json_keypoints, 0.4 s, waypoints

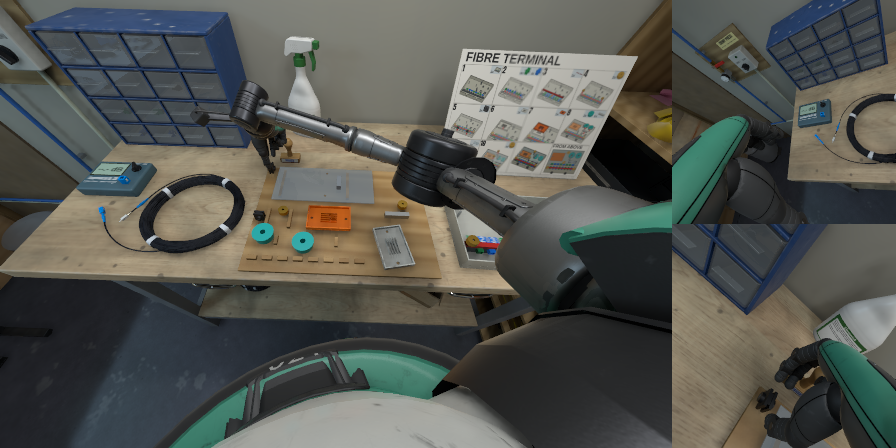R 629 -5 959, 0 1 -100, 98 -22 0, 36, tips 15 21 124, 24 72 125, 7 72 125, -10 40 66, -21 39 59. L 361 378 1301, 0 -1 -100, -99 -16 0, 96, tips 15 12 123, 21 -106 124, 4 -106 125, -13 -107 122, -28 -104 102. Base. Head -18 52. Camera 95 -22 1364, 54 -19 -82, -30 -95 2
{"right": {"points": [628.6, -6.7, 1079.1, 601.3, 0.8, 959.1, 656.2, -11.3, 959.0], "thumb": [14.9, 21.0, 124.3], "index": [23.8, 72.2, 125.1], "middle": [6.5, 72.2, 125.4], "ring": [-9.8, 40.1, 66.5], "little": [-21.0, 39.1, 59.4]}, "left": {"points": [361.0, 378.9, 1421.4, 303.9, 368.7, 1301.3, 418.3, 387.7, 1301.4], "thumb": [15.1, 12.0, 123.1], "index": [21.1, -105.7, 124.2], "middle": [4.0, -106.2, 125.3], "ring": [-12.5, -106.9, 121.5], "little": [-28.1, -104.4, 102.2]}, "base": [0.0, 0.0, 0.000], "head": [-0.307, 0.906]}

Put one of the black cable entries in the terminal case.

{"right": {"points": [628.5, -6.3, 1079.8, 601.7, 3.0, 959.9, 655.5, -13.0, 959.7], "thumb": [15.0, 20.8, 124.3], "index": [23.8, 71.5, 125.1], "middle": [6.5, 71.5, 125.5], "ring": [-9.9, 40.2, 66.8], "little": [-21.5, 39.4, 59.3]}, "left": {"points": [360.8, 378.7, 1421.5, 303.8, 368.4, 1301.5, 418.2, 387.4, 1301.5]}, "base": [0.1, -0.1, 0.000]}
